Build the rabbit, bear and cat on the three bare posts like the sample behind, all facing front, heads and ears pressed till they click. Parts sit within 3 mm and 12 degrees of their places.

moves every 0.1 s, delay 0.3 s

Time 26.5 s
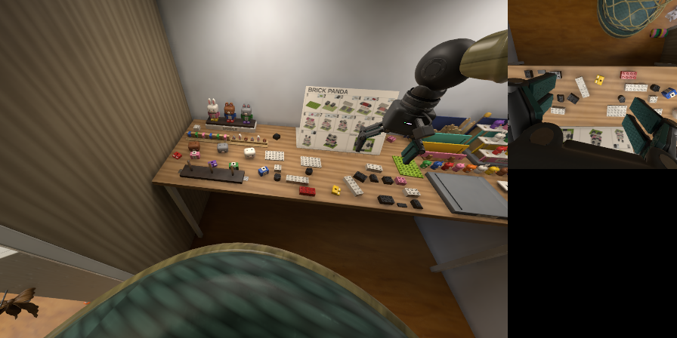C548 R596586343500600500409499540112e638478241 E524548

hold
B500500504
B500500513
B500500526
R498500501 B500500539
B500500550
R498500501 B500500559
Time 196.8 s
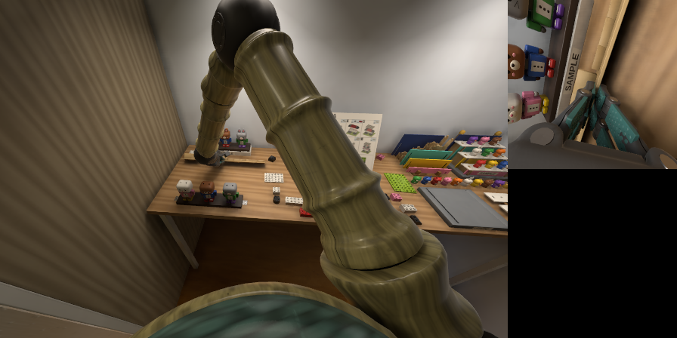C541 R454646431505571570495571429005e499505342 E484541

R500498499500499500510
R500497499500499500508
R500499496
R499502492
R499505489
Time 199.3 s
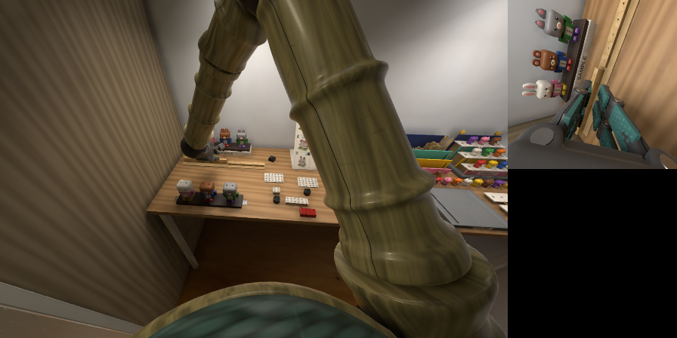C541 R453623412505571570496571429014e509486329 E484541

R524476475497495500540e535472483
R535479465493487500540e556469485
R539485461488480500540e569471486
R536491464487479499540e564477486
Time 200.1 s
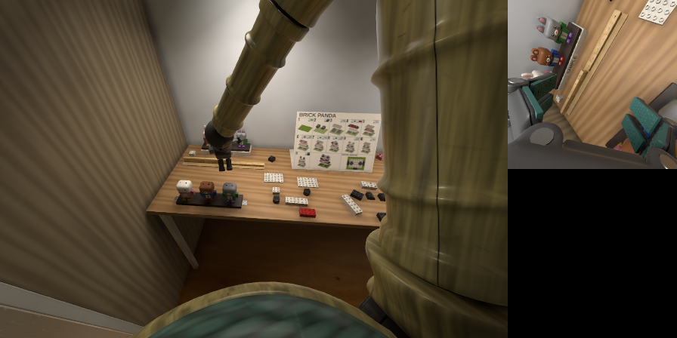C541 R471610393487581557518558421112e538469319 E484541

R524496477492485496500e572510513
R523497477492485496500
R524495474491484495500
R526494473491483494500
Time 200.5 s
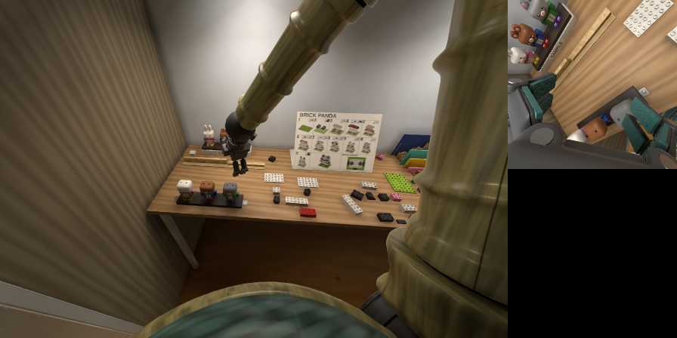C541 R482607382479588542541547422112e556464313 E484541

R529494471491482493500
R534493465490478491500e570533505
R539491459489474488500e566534500
R544491457490473486500
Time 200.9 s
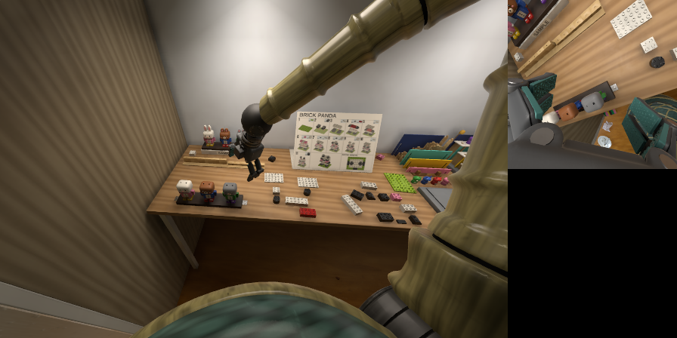C541 R493604371478594526562534430112e589473319 E484541

R543491457491473486500
R540492458493478488500e537516486
R537494463495484490500e542528492
R528499473497491494500e538534501
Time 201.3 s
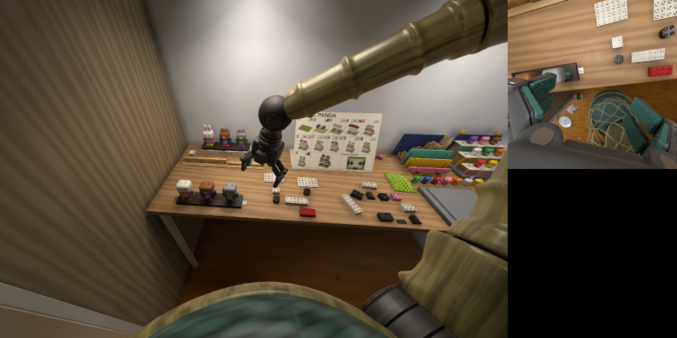C541 R511600354489599507588513455112e615485317 E484541

R517503485498496497500e528531506
R507503493e514518505
hold
hold
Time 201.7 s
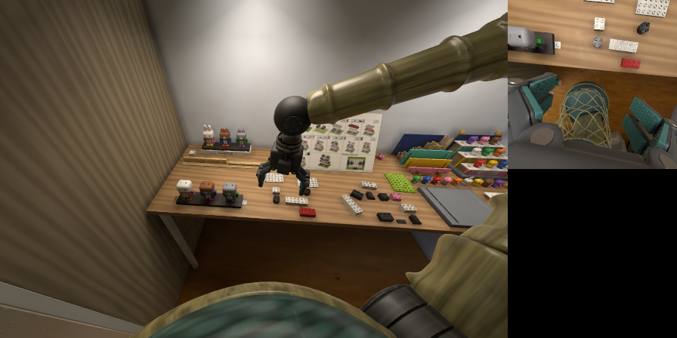C541 R524599340499600501597502474112e633496313 E484541

hold
E502500
E513501
E535504
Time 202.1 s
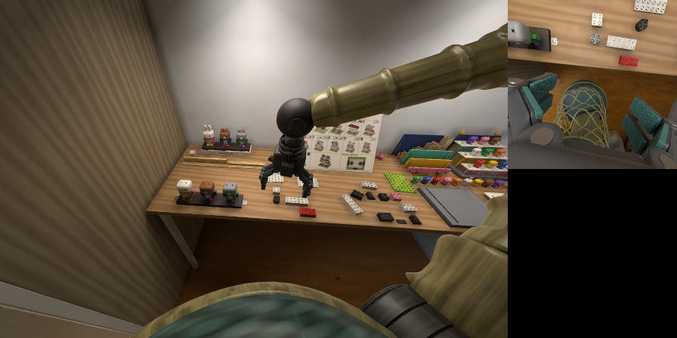C541 R526599339500600500597500474112e637500314 E484541

E563507
E593510
E619512
E641515
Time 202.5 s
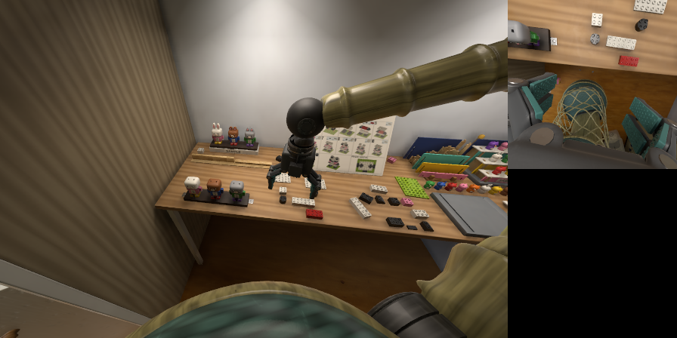C542 R535599337500600500594500467112e643500303 E488542

E657516
E665517
E667517
E661517
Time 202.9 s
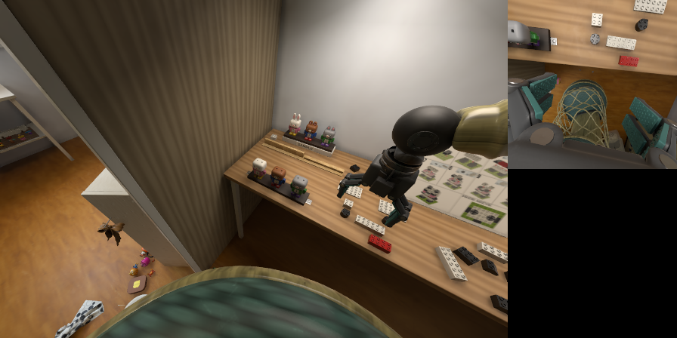C545 R585598308500600500566500425112e662499225 E518545

E648516
E629514
E603511
E573508
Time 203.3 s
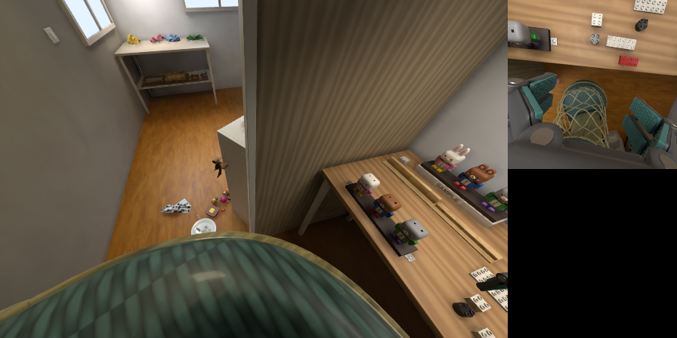C549 R617596236500600500500500400112e621497123 E559549

E542504
hold
hold
hold
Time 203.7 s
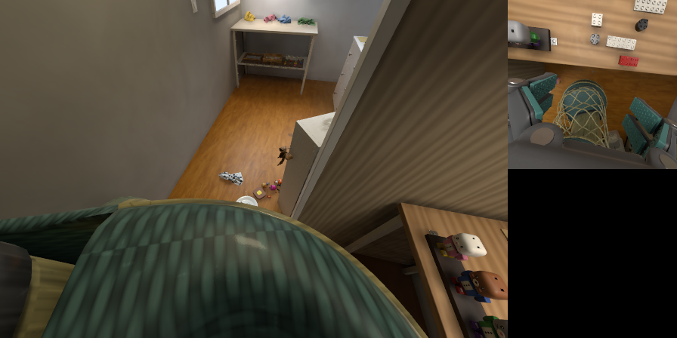C552 R609595188500600500458500409112e566496084 E584552

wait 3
E497500
E483500
E456499
E423498
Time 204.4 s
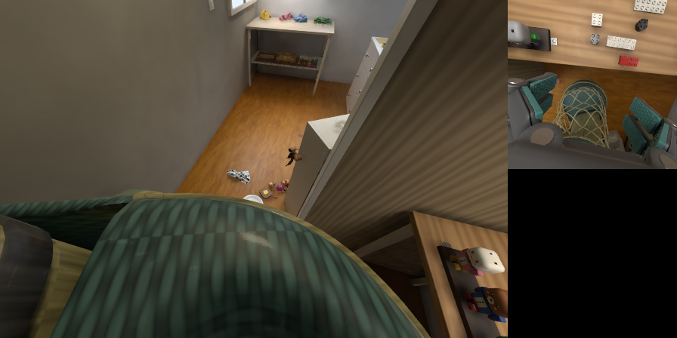C552 R607595184500600500454500411112e559496081 E586552

E392497
E368496
E354496
E351496
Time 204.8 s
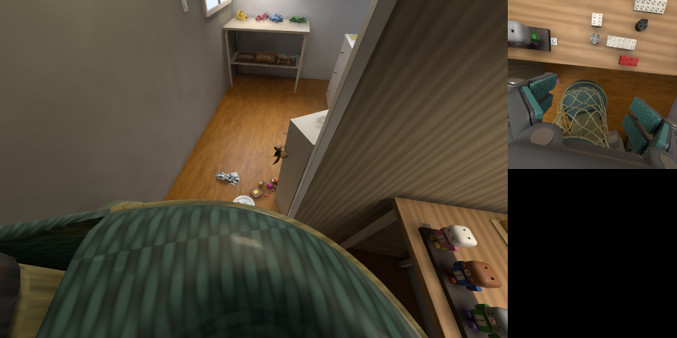C552 R613595200500600500468500405112e581496091 E577552

E359496
E378497
E407497
E442498
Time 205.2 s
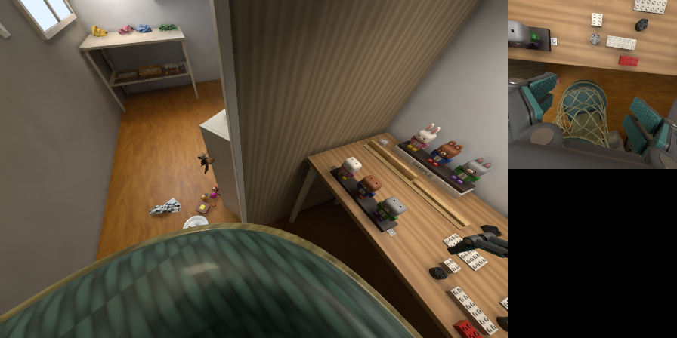C551 R611596267500600500527500404112e645497159 E543551

hold
hold
hold
hold
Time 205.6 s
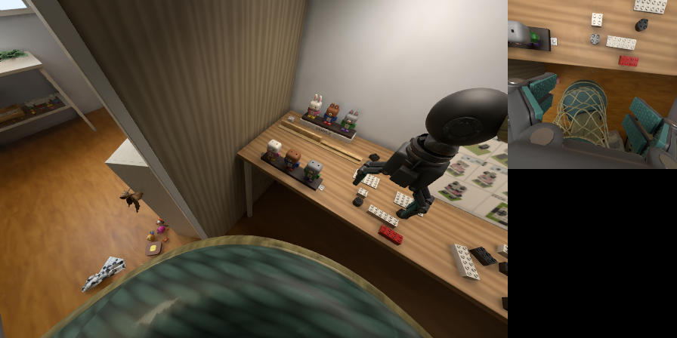C550 R584596310500600500566500425112e662497228 E517550

hold
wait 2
B500500496
B500500488
B500500478
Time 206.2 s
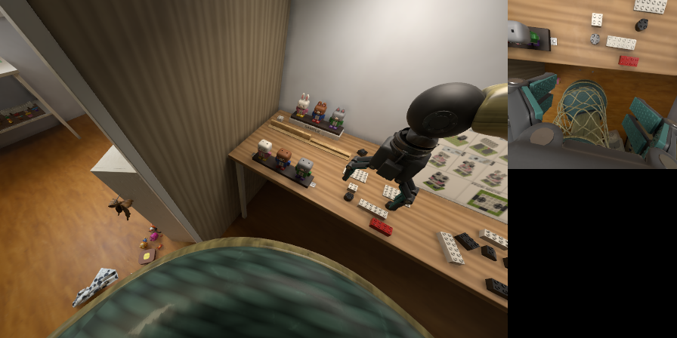C550 R581596313500600500569500428112e662497234 E515550

R500499499 B500500468
B500500458
R500500499 B500500449
R501500499 B500500441
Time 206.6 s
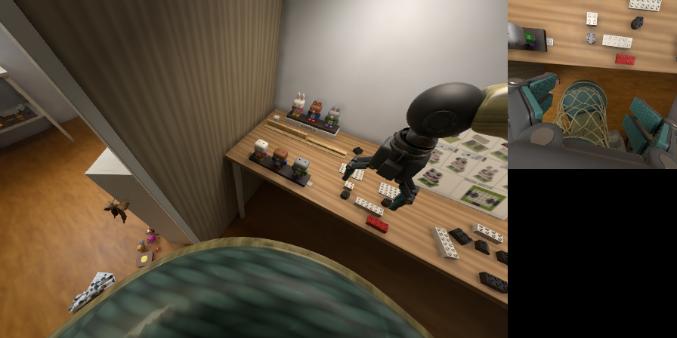C550 R581596313500600500569500428112e662497234 E515550

B500500435
B500500430
B500500425
B500500422
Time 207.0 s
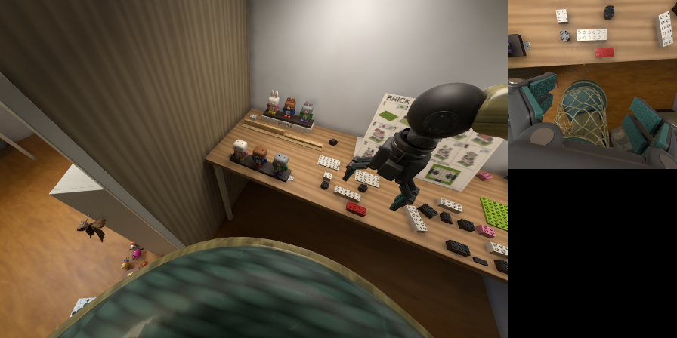C550 R581596313500600500569500428112e662497234 E515550

B500500420
B500500420
B500500420
B500500423
